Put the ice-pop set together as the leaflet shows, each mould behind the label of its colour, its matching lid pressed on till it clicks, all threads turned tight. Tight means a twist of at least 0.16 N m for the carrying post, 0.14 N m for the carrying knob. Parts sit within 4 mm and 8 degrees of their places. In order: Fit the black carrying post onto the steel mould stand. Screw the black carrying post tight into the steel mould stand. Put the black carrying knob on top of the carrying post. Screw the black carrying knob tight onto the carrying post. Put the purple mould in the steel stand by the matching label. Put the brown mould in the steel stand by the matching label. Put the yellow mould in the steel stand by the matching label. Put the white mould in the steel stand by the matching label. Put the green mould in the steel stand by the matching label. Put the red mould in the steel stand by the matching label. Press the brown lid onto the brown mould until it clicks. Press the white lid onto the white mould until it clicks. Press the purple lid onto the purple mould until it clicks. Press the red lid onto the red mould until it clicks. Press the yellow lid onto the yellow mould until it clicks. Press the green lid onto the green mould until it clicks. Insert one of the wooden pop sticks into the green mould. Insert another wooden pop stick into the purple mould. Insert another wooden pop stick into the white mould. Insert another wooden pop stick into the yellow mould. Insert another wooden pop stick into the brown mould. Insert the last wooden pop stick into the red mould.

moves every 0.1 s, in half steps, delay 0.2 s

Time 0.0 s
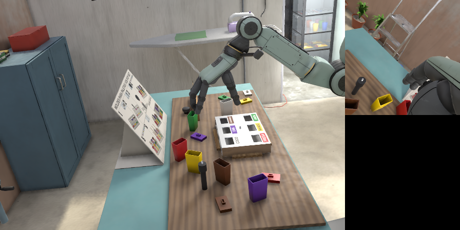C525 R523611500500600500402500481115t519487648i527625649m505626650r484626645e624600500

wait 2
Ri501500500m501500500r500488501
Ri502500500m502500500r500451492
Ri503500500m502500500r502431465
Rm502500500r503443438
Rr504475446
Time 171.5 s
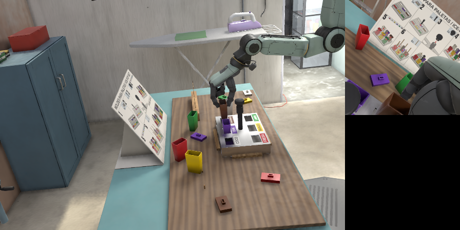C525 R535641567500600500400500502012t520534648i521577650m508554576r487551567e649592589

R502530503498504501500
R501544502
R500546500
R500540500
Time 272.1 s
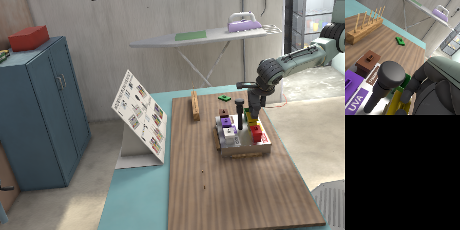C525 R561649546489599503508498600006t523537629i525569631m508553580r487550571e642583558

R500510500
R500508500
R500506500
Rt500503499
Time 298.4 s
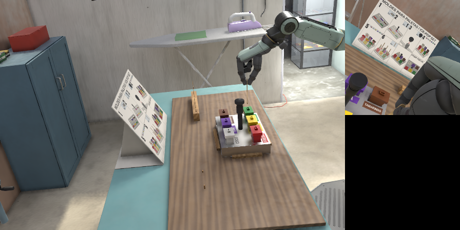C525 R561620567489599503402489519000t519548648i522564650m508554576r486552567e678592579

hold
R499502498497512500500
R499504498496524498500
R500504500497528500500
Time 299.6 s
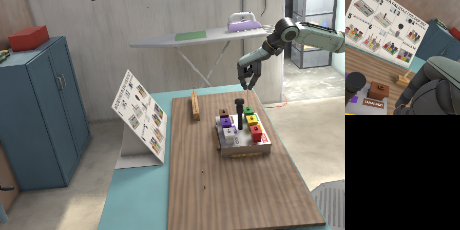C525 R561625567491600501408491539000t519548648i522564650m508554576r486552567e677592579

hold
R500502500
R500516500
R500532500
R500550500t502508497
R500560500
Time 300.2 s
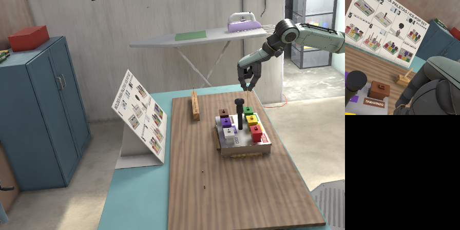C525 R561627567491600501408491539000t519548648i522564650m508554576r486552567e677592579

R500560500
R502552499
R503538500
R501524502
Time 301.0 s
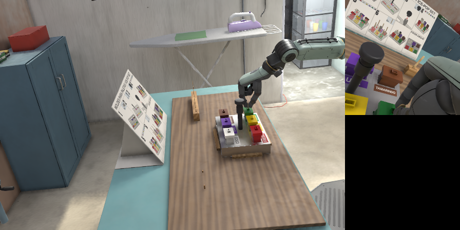C525 R561645567491600501408491539000t519548648i522564650m508554576r486552567e679592580

Rt501504499i500496499
Rt500501500i500499500
Rt500499500i500501500
hold
Rt500499500
Rt500499500i500501500
Rt500495500i499506500m500500501r500500501
R500496500t500490500i498512499m500501504r500498505
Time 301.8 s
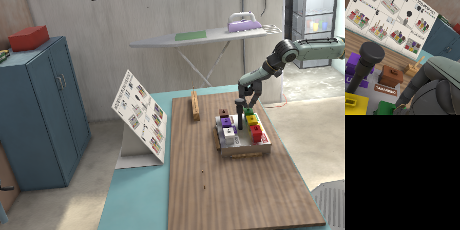C525 R561645567491600501408491539000t519546648i522565650m508554576r486552567e679592580

R500480500t501490501i499511500m500498508r500497508
R498460501m500499505r500497508
R495436509502500499500m500499507r500499506
R486424521503500498500m500500506r500500504
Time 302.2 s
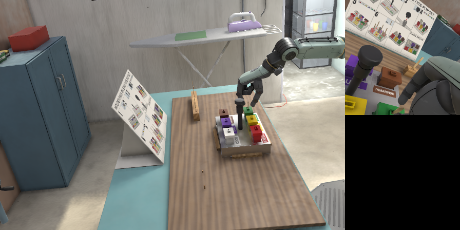C525 R561642567491600501408491539010t519536648i521577650m508553582r486549574e679592580

R467446546506498498500m500499504
R450476572510496497500m500500502r500500502
R444498584512496496500m500500502r500500501
R441506587513496497500
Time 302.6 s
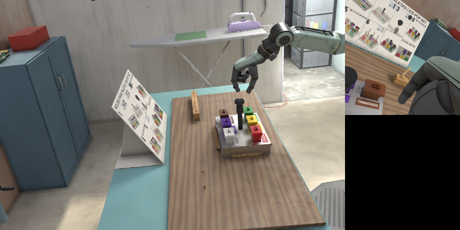C525 R556630574491600504408490538012t520534649i521578650m508552588r486548579e675592579

R443510586516496498500
R444510584519496498500
R443512583520496500500
R441512584520494500500
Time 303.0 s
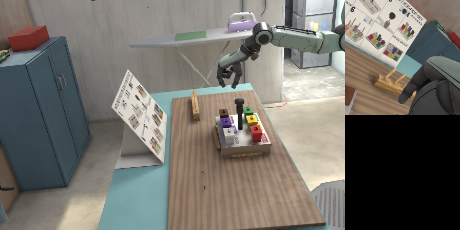C525 R544631594494599514406490534012t520534649i521578650m508552590r486548580e663591579

R444512584522494498500
R444512584526492497500
R443512583529492498500
R443512580530492499500
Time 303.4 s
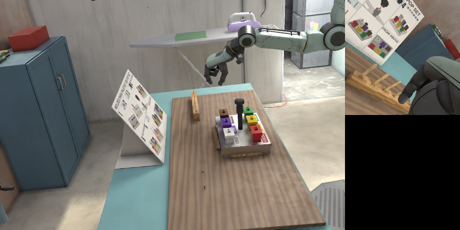C525 R531634613496596529405487528012t520534649i521578650m508552590r486548580e651588582

R443512580533490500500
R443514580536488500500
R446514578537488502500
R452514571534490501500
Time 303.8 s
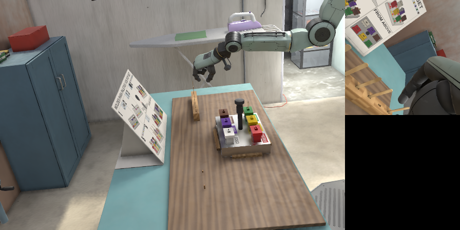C525 R519636632495587550403484518012t520534649i521578650m508552590r486548580e638584587

R464518551524492501500
R478520530514494502500
R491514512507496502500
hold
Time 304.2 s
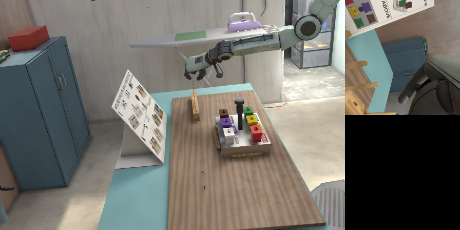C525 R510639647492574566402482509012t520534649i521578650m508552590r486548580e626577591

hold
hold
R498508507t500502500
R495518517t500506500i500496500
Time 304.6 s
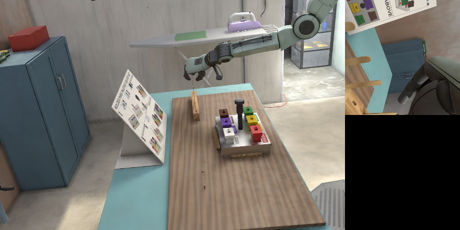C525 R509640648491573568402481507012t520534649i521578650m508552590r486548580e625576592

R494522522
R496524524t500505500i500496500
R499522521t499505500i500496500
R498516517t499505500i500496500
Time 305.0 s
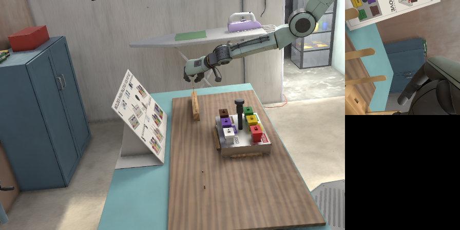C525 R508644652491573568402481507005t520540649i521574650m508552590r486548580e622574594

R499510508t500505500i501496500
Rt500505500i500496500
Rt500505500i500496500
Ri500496500
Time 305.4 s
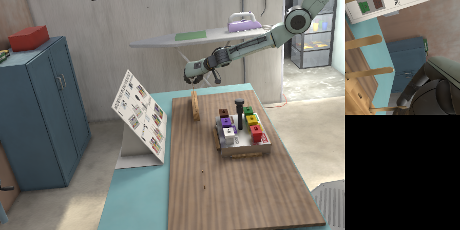C525 R508647655490573568402481507000t519546649i522570650m508552590r486548580e619571596

Rt500500499i500495500
Rt500503499i500499500
R500496500t501507498i501496498m500500499r500500499
R500480500t501512497i501493497m500499496r500500496
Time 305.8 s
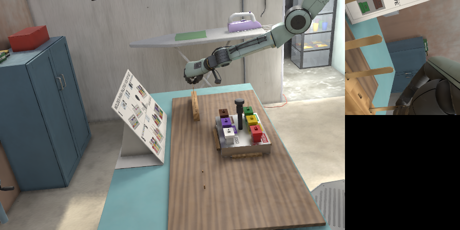C525 R508647654490573568402481507000t519547649i522566651m508552590r486548580e619571596

R500462500t502512496i502490496
R500446500t501510497m500500496r500500496
R502438493m500500496r500500497
R510446464m500500496r500500497
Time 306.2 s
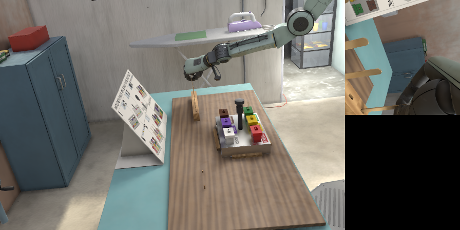C525 R507641654490573568402481507000t519551648i522566650m508551586r486548576e621573596

R517462431m500500496r500501497
R522470409
R523474403m500500496r500501497
R526478403
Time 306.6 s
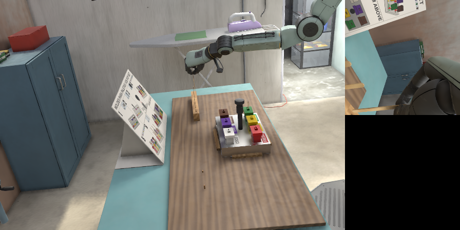C525 R510630644490573567402481507000t519551649i522566650m508552581r486549572e629579591

R526480403502502499500m500501497r500501497
R523480403
R522482402
R525484399t502509497m500501499r500501499
